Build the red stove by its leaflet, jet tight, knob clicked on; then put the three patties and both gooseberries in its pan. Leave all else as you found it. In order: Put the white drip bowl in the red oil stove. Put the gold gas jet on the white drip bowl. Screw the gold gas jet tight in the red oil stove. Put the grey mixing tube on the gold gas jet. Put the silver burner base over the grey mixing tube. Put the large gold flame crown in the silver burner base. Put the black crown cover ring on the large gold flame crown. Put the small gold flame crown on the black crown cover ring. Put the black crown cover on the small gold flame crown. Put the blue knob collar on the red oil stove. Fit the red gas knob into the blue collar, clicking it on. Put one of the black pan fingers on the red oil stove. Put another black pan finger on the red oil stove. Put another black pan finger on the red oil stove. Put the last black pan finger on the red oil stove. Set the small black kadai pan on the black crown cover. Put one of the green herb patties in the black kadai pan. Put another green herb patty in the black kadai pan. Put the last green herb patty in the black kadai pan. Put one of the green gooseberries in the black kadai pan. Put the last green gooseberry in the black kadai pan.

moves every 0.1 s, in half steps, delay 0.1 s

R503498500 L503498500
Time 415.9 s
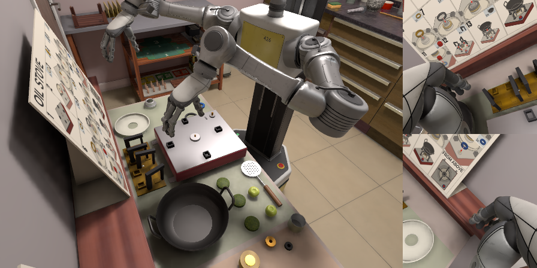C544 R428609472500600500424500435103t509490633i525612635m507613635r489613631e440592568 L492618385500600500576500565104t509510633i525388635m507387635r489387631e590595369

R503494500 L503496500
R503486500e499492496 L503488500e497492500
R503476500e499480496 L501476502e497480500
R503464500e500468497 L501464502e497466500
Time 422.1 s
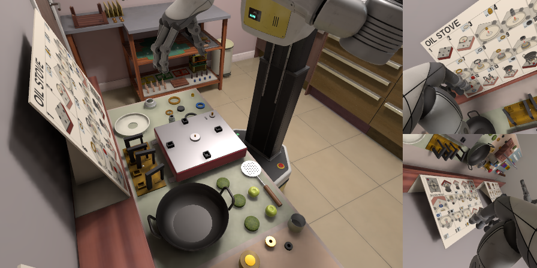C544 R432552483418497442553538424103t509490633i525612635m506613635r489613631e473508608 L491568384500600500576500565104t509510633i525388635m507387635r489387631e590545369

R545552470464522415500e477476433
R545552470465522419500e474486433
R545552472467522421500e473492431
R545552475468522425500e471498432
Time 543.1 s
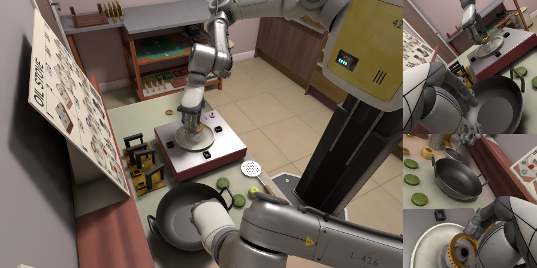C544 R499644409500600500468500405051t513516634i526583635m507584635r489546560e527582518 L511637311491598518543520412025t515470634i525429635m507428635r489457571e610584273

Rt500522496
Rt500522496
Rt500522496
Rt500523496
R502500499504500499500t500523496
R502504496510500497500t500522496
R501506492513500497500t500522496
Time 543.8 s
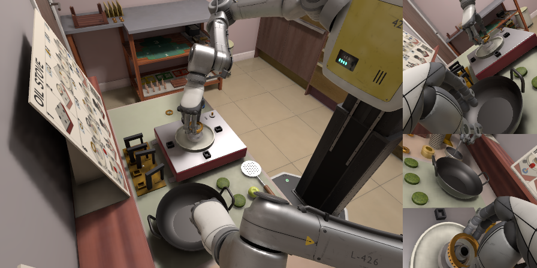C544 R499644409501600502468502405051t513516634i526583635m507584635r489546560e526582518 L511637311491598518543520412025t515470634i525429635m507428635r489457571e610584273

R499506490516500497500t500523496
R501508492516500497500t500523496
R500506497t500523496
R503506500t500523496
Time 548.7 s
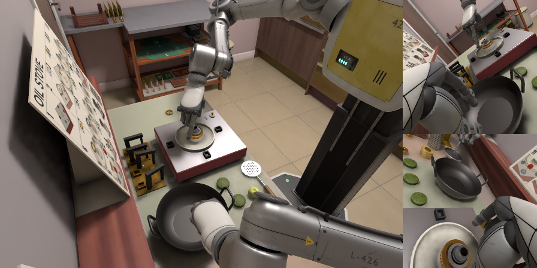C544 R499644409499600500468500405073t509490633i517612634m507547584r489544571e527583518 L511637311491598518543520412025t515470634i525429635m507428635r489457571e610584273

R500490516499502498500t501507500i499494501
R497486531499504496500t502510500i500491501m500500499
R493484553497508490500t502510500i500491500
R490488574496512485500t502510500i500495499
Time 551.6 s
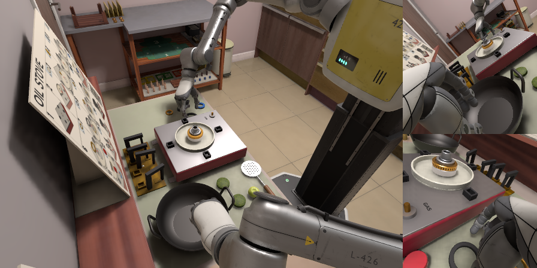C544 R494668456526595485444502417042t512510631i516591632m507547580r489544571e541567537 L511637311491598518543520412025t515470634i525429635m507428635r489457571e610584273

R503522500
R503508500
hold
R503508500
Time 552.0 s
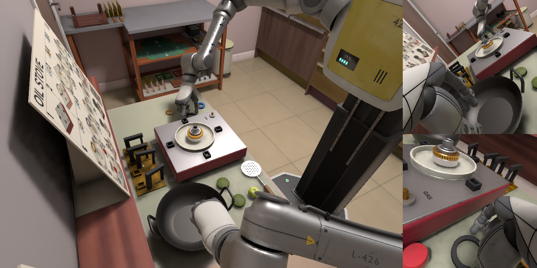C544 R494673456525596485444502417043t512510631i517591632m507547580r489544571e541571536 L511637311491598518543520412025t515470634i525429635m507428635r489457571e610584273

Ri499501501
Rt500502498i499499498
Rt501505495i499495495
Rt502506495
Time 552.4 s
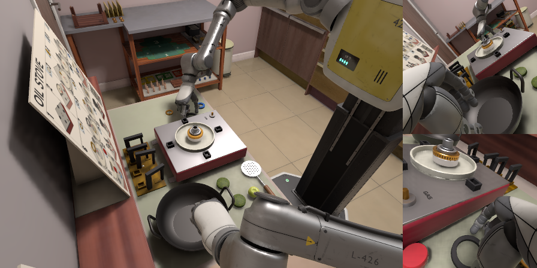C544 R494673456525596485444502417042t512510630i516591631m507547580r489544571e541571536 L511637311491598518543520412025t515470634i525429635m507428635r489457571e610584273

Rt501506495i500494495
Rt501504496i500495496
Rt500503501i501495500
Rt500512501i502486499m500500497r500500498
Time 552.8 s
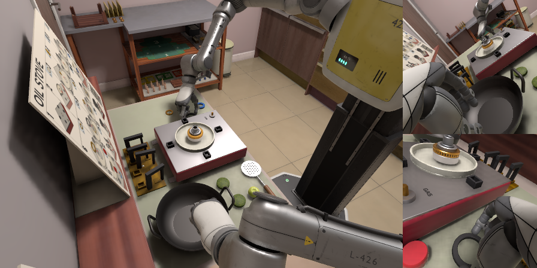C544 R494675456525596485444502417034t514516624i516586625m507547580r489544571e541572536 L511637311491598518543520412025t515470634i525429635m507428635r489457571e610584273

Rt501521499i503479497r500500497
Rt501524496i503477494m500500496r500500497
Rt501521495i502481494m500500497r500500497
Rt501518495i502483494m500500497r500500497
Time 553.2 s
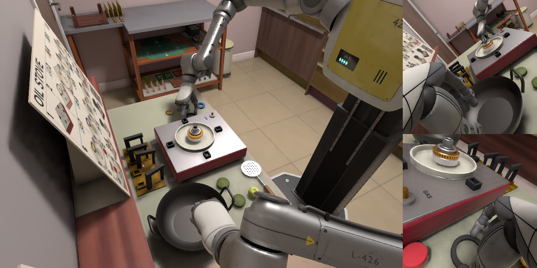C544 R494673456525596485444502417030t514518626i517582626m507547576r489544568e541571536 L511637311491598518543520412025t515470634i525429635m507428635r489457571e610584273

Rt501519495m500500497r500500497
Rt501521495i503482494m500500497r500501497
Rt501522495i503481494m500500497r500501497
R503502500t502523494i503481493m500500497r500501497
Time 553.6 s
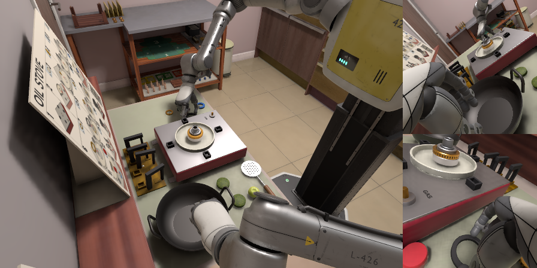C544 R494674456525596485444502417030t514518625i517582625m507547572r489544564e541571536 L511637311491598518543520412025t515470634i525429635m507428635r489457571e610584273

R503500500t501523495i502480493m500500497
R503496500t501523495m500501497r500501498
R503492500t501523495
R504484499t502523494r500501499
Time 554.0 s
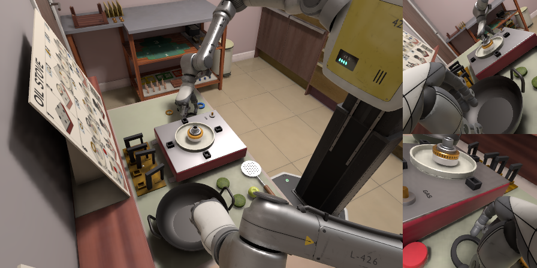C544 R494674456525596485444502417030t514518625i517582625m507548569r489545561e541571536 L511637311491598518543520412025t515470634i525429635m507428635r489457571e610584273

R504478499t502523494r500501499
R503470500t502523494
R502462499t502523494
R504458492t502523494
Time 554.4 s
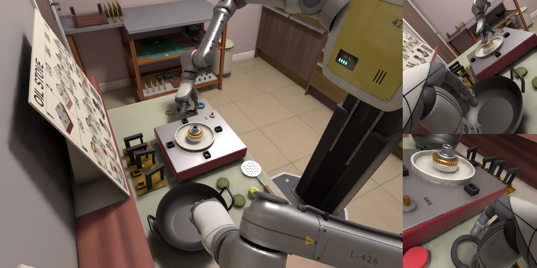C544 R494669456525596485444502417031t514518625i517582625m507548568r489546560e541568537 L511637311491598518543520412025t515470634i525429635m507428635r489457571e610584273

R504456483t502523494
R506442466t502523494
R508428448t502523494
R511430430t502523494
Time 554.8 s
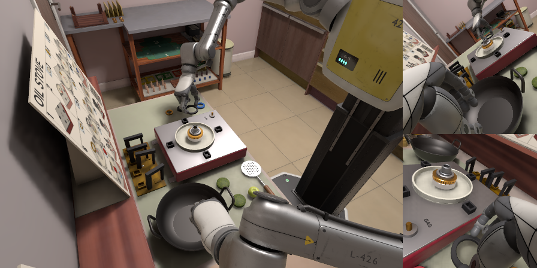C544 R494658451525596485444502417031t514518625i517582625m507548568r489546560e541563538 L511637311491598518543520412025t515470634i525429635m507428635r489457571e610584273

R515442416t502523494
R518452404t502523494
R515454398t502523494
R517460399t502523494
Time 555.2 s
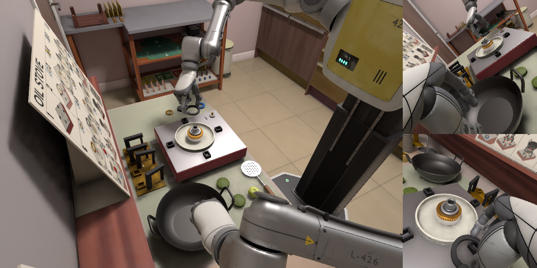C544 R496647433525596485444502417031t514518625i517582625m507548568r489546560e538564535 L511637311491598518543520412025t515470634i525429635m507428635r489457571e610584273

R515466403t502523494
R515484409t502523494
R514502420t502523494
R510514450t502523494
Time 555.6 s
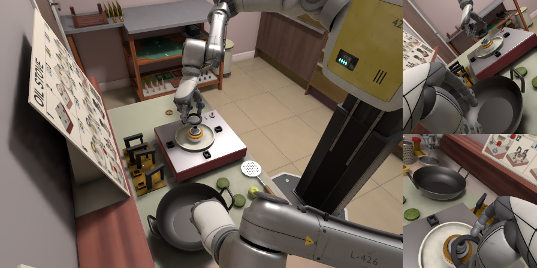C544 R499642413526596485444502417031t514518625i517582625m507548568r489546560e530575525 L511637311491598518543520412025t515470634i525429635m507428635r489457571e610584273

R507518478t502523494
R505512496t502523494
R503504500t502523494
Rt502523494
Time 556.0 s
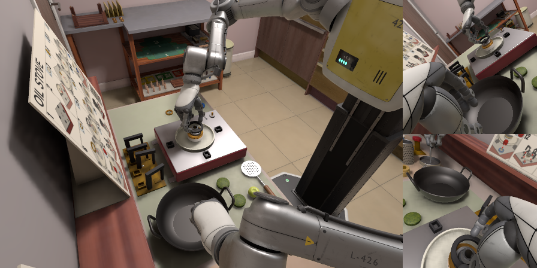C544 R499645408526596485444502417031t514518625i517582625m507548568r489546560e528582520 L511637311491598518543520412025t515470634i525429635m507428635r489457571e610584273

Rt502523494
Rt502523494
Rt502523494
R502500499503500497500t502523494
R500504497508498491500t502523494e478488477
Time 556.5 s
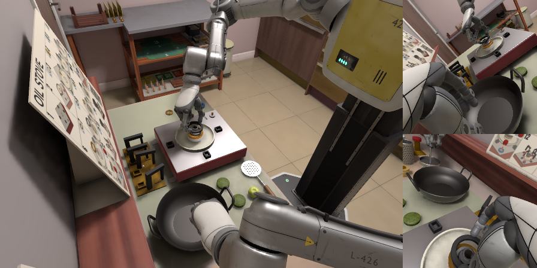C544 R499645408526596485444502417031t514518625i517582625m507548568r489546560e528582520 L511637311491598518543520412025t515470634i525429635m507428635r489457571e610584273

R499508496512498487500t502523494
R498508494514500486500t502523494
R498508494512500487500t502523494
R500506497508500494500t502523494
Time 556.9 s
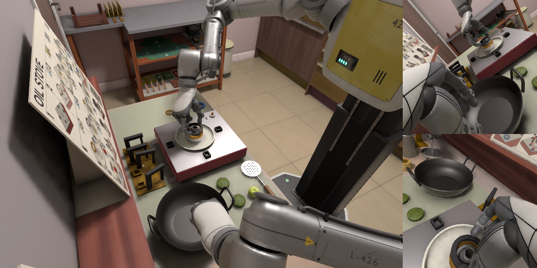C544 R499647407535593493446515417031t514518625i517582625m507548568r489546560e524580515 L511637311491598518543520412025t515470634i525429635m507428635r489457571e610584273

R501506502t502523494
R503504503t502523494
R504502502t502523494
R504500502t502523494
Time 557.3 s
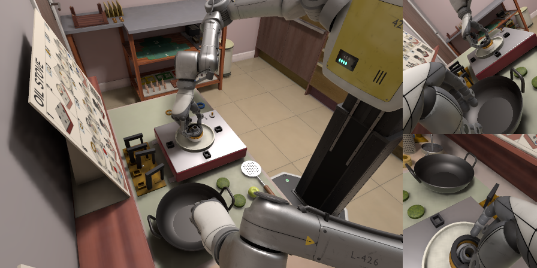C544 R499649407537593495446517418031t514518625i517582625m507548568r489546560e523581513 L511637311491598518543520412025t515470634i525429635m507428635r489457571e610584273

R505500503t502523494
R505498506t502523494
R505498506498500501500t502523494
R504500505491500505500t502523494
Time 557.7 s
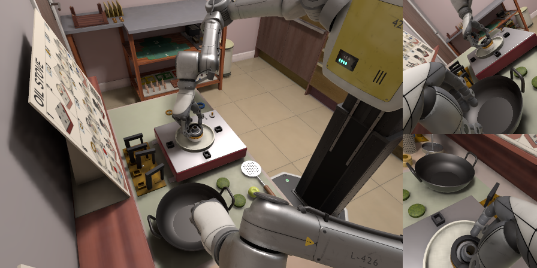C544 R499649408536593495446517418031t514518625i517582625m507548568r489546560e523581514 L511637311491598518543520412025t515470634i525429635m507428635r489457571e610584273

R505500503487500509500t502523494
R505500503485500510500t502523494
R504500505487500509500t502523494
R501502502491500505500t502523494
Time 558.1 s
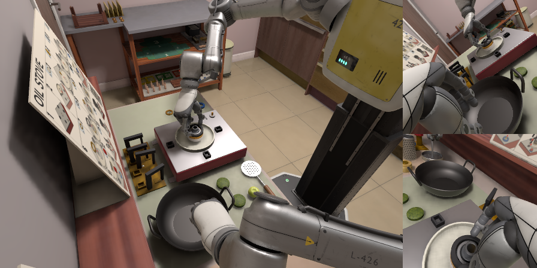C544 R500649408531594487445506417031t514518625i517582625m507548568r489546560e526582518 L511637311491598518543520412025t515470634i525429635m507428635r489457571e610584273

R502502499t502523494
R503502497t502523494
R502502499t502523494i503481494
Rt502523494
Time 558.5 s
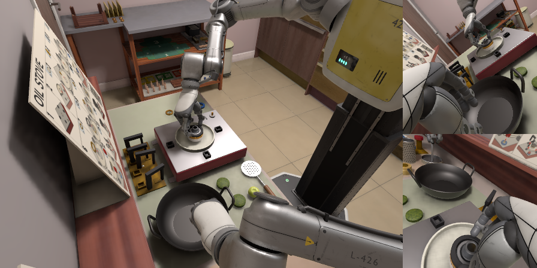C544 R499650408530594484445503416031t514518625i517582625m507548568r489546560e528583519 L511637311491598518543520412025t515470634i525429635m507428635r489457571e610584273

Rt502523494
Rt501523494
Rt502523494
Rt501514497i501488497
Rt500502500i500498500
Rt500500501i500500501
Rt500499501i500501501
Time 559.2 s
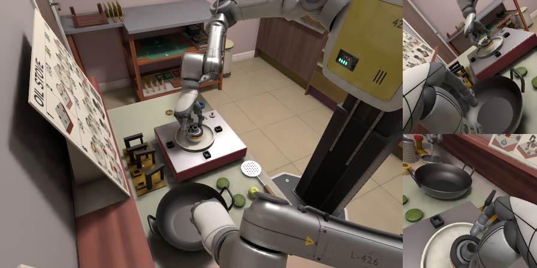C544 R499650408530594484445503416031t514518625i517582625m507548568r489546560e528583519 L511637311491598518543520412025t515470634i525429635m507428635r489457571e610584273

Rt500498502i500502502
Rt500499501i500503502
R503498500t499496504i500505505
R503488500t499493505i500508507m500499505r500498504
R501476507501500502500t499494503i499507505m500500506r500497507
R490464522503496503500t500498500i499503501m500500506r500498508
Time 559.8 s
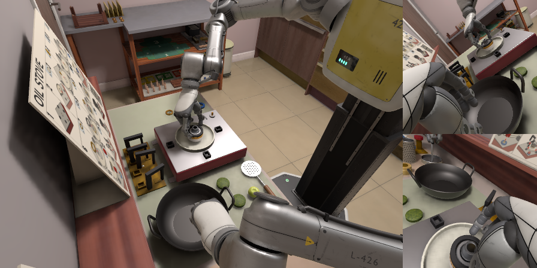C544 R499649408530594485445504416039t513513630i517588632m507548569r489546561e528583519 L511637311491598518543520412025t515470634i525429635m507428635r489457571e610584273

R478466542502488506500t500499500m500500506r500499506
R463486565503482510500m500499506r500500504
R455510580506478513500t500500501r500500503
R452526588507474515500
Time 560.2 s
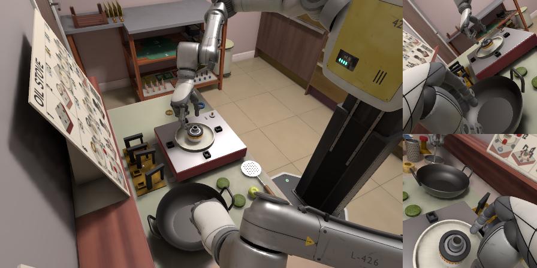C544 R495644417526596489451503413043t512510631i516591633m507547578r489543570e528573523 L511637311491598518543520412025t515470634i525429635m507428635r489457571e610584273

R451532591507474515500m500500501
R450532590506474516500
R453534587504476515500
R453536590504476515500
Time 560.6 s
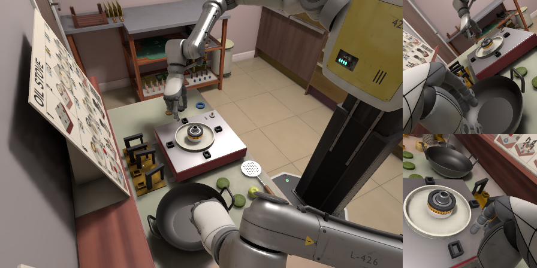C544 R484651436517598497468503405042t512511632i516591633m507547580r489544571e530567527 L511637311491598518543520412025t515470634i525429635m507428635r489457571e610584273

R453540590506474516500
R453540587504474517500
R458538577502478514500
R471528559502484512500e496520493
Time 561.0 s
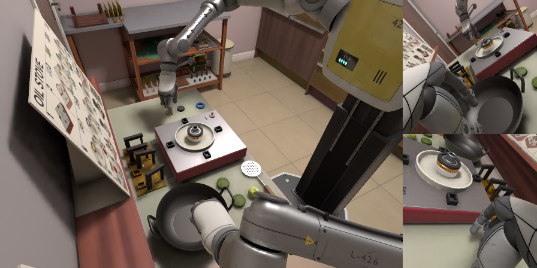C544 R473659456506600501485502401042t512511632i516591633m507547580r489544571e532569529 L511637311491598518543520412025t515470634i525429635m507428635r489457571e610584273

R483516536502488509500
R495504515
hold
hold
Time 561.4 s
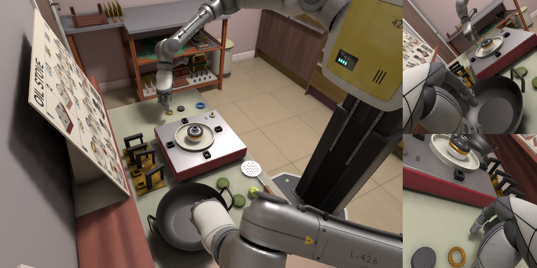C544 R468664465500600502494502400042t512511632i516591633m507547580r489544571e533572529 L511637311491598518543520412025t515470634i525429635m507428635r489457571e610584273

hold
R502518499t501501497i500498497
R502538499t502505494i500494494
R502550499t502508491i500492491
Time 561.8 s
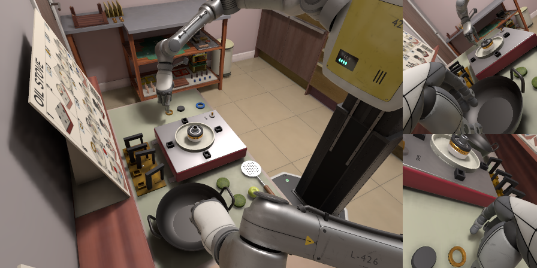C544 R468667465500600502494502400040t513512630i516590631m507547580r489544571e532575528 L511637311491598518543520412025t515470634i525429635m507428635r489457571e610584273

R502548499500502500500t501504495i500496495
R503536497t501503497i500496497
R502520499i500496499
R503510500t500502499i500497500
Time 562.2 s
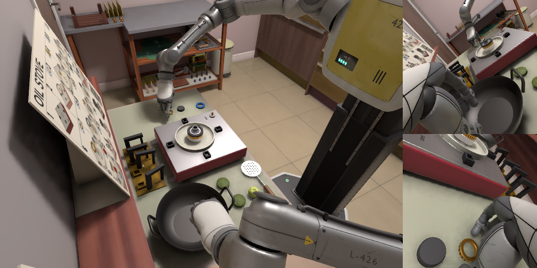C544 R468675464501600502493502400031t514517623i517583624m507547580r489544571e532580525 L511637311491598518543520412025t515470634i525429635m507428635r489457571e610584273

Rt501503500
hold
Rt500506500i501493499m500500499r500500499
Rt501514498i502485497m500500497r500500497
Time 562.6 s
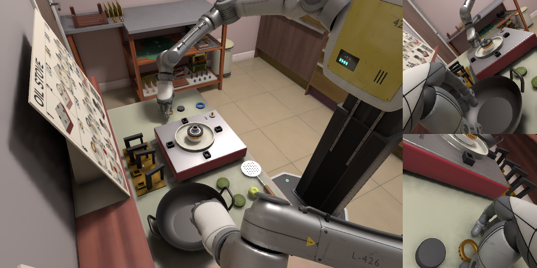C544 R468676464500600502493502400027t515520622i517581623m507547580r489544571e532581525 L511637311491598518543520412025t515470634i525429635m507428635r489457571e610584273

Rt502522495i504478493m500500496
Rt502523494i504480493r500500497
R504504499t502522494i503481493m500500497r500500497
Rt501522494m500500497r500500497
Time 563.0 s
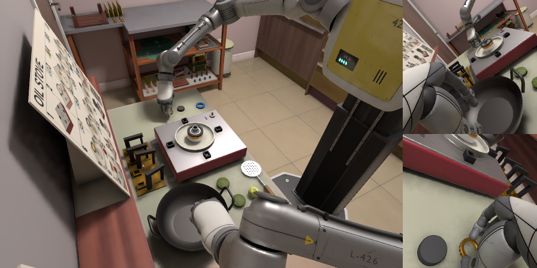C544 R468676465500600502493502400016t516527621i519571621m507547576r489544568e532581525 L511637311491598518543520412025t515470634i525429635m507428635r489457571e610584273

Rt502522494m500500497r500500497
Rt502523494m500500497r500501497
Rt502523494m500500497r500501497
R503500500t502523494m500500497r500501497
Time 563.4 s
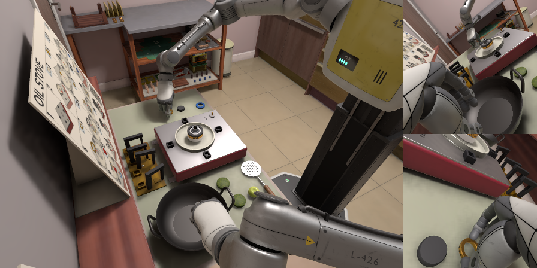C544 R468676464500600502493502400016t516526621i518570621m507547573r489544564e532581525 L511637311491598518543520412025t515470634i525429635m507428635r489457571e610584273

R504496499t502522494m500500497
R504490499t502522493m500501498r500501498
R503482500t502522493m500501498
R503472500t502522493m500501499r500502499
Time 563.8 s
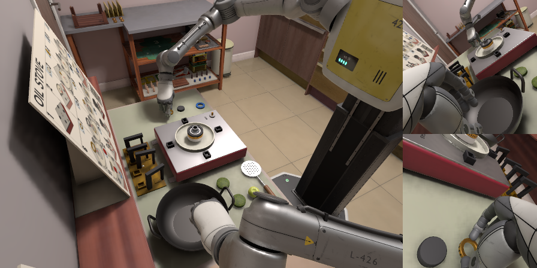C544 R468675464501600503493503400015t516527622i518571622m507547569r489545561e532580525 L511637311491598518543520412025t515470634i525429635m507428635r489457571e610584273

R503464497t502522493m500501499
R510466487t502522492e493476501
R518468472502500499500t502522492
R530462451503500497500t502522492
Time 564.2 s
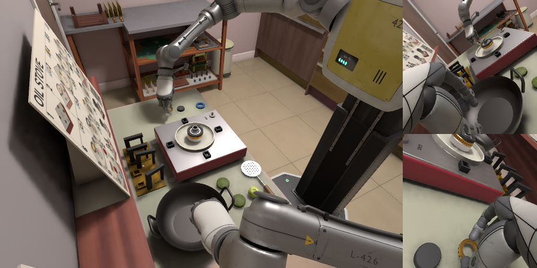C544 R468670464500600502493502400016t516527622i518570622m507549568r489547560e532576527 L511637311491598518543520412025t515470634i525429635m507428635r489457571e610584273

R539450435503500497500t502522492
R544444426503500497500t502522492
R547444426504500499500t502522492
R546446424503500497500t502522492
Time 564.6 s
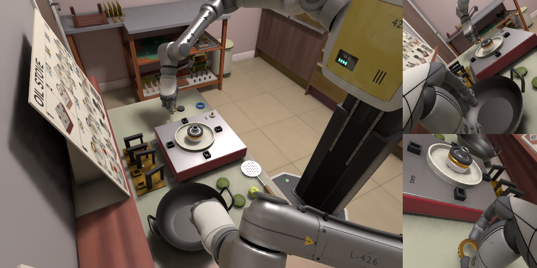C544 R476659449502600505493506400016t516527622i518570622m507549568r489547560e530568527 L511637311491598518543520412025t515470634i525429635m507428635r489457571e610584273

R546450424503500497500t502522492
R546454421503500497500t502522492
R548456420503500497500t502522492
R549456419503500497500t502522492
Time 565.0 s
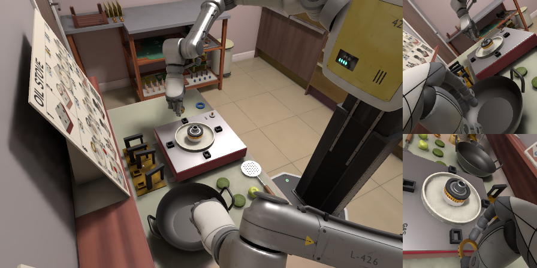C544 R484650435503600508493508401016t516527622i518570622m507549568r489547560e528567525 L511637311491598518543520412025t515470634i525429635m507428635r489457571e610584273

R549456419503500497500t502522492
R550458420503500497500t502522492
R546458424503500497500t502522492e468510453
R536468443t502522492e473504460
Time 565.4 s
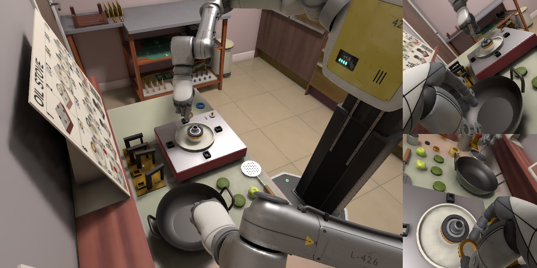C544 R494641418505599511493511401016t516527622i518570622m507549568r489547560e522570518 L511637311491598518543520412025t515470634i525429635m507428635r489457571e610584273

R523478462t502522492
R514488483t502522492
Rt502522492
Rt502522492
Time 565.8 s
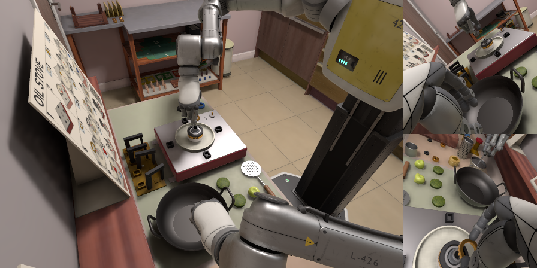C544 R499636409506599512493512401016t516527622i518570622m507549568r489547560e519570512 L511637311491598518543520412025t515470634i525429635m507428635r489457571e610584273

R501500502t502522492
Rt502522492
Rt502522492
Rt502522492
R501500502t501522492
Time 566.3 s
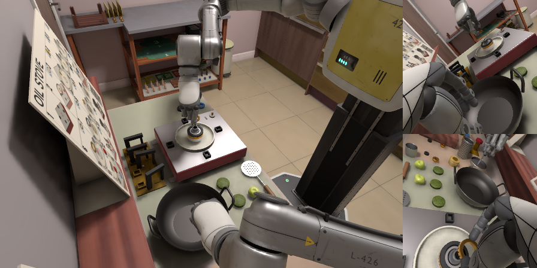C544 R499636409506599512493512401016t516527622i518570622m507549568r489547560e519570512 L511637311491598518543520412025t515470634i525429635m507428635r489457571e610584273

Rt501522492
Rt501522492
R503498500t501522492
Rt501522492
R503500500t501522492
R503504500t501522492
R503508500t501522492
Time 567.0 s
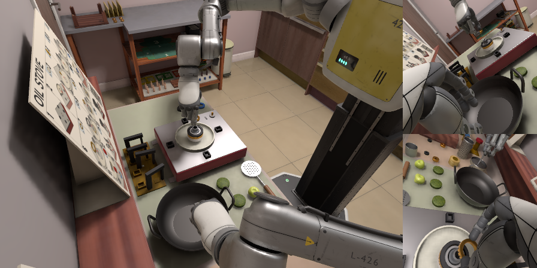C544 R499637409506599512493512401016t516527622i518570622m507549568r489547560e519570512 L511637311491598518543520412025t515470634i525429635m507428635r489457571e610584273

R503510500t501522492
R503510500t501522492
R503510500t501522492
R506510500t501522492
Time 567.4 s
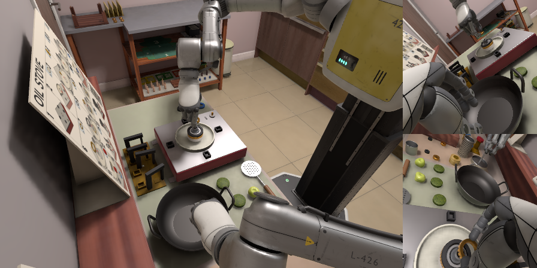C544 R499639409506599512493512401016t516527622i518570622m507549568r489547560e519572512 L511637311491598518543520412025t515470634i525429635m507428635r489457571e610584273

R506510500498498501500t501522492
R503510500t501522492
R503510500t501522492
R503510500t501522492
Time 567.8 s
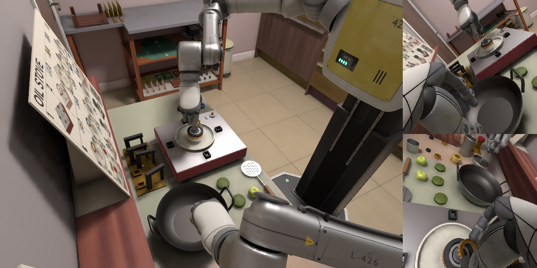C544 R499642409506599511494511401016t516527622i518570622m507549568r489547560e519573512 L511637311491598518543520412025t515470634i525429635m507428635r489457571e610584273

R503510500t501522492
R503508500t501522492
R503508500498500501500t501522492
R502506499t501522492
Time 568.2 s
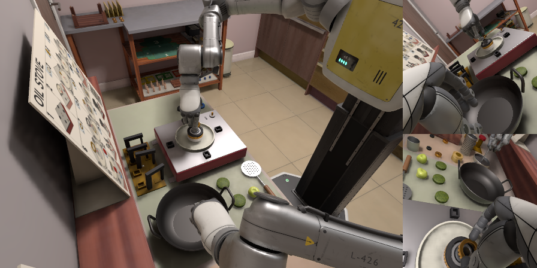C544 R500644409506599511494511401016t516527622i518570622m507549568r489547560e520575512 L511637311491598518543520412025t515470634i525429635m507428635r489457571e610584273

R502506499t501522492
Rt501522492
R504500499t501522492
R506498500t501522492
